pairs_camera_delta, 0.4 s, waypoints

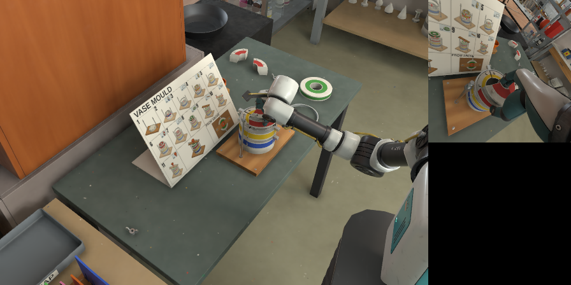R 166 -87 1418, -2 70 71, -15 -71 69, 40, tips 15 18 125, 24 73 125, 7 74 125, -10 43 56, -22 41 51. Base. Camera 1148, 0 -69 -72

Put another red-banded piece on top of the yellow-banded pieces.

position x=-1 y=+7 z=+12 rotation rx=+0.4 ry=+0.0 rz=+0.0 grip=-15 thumb thumb_x=+1 thumb_y=+21 thumb_z=-4 index index_x=+0 index_y=-11 index_z=-2 middle middle_x=-1 middle_y=-10 middle_z=-3 ring ring_x=+0 ring_y=+0 ring_z=+0 little little_x=+0 little_y=+0 little_z=+0 | base forward=+0 left=+0 turn_left=+0.0
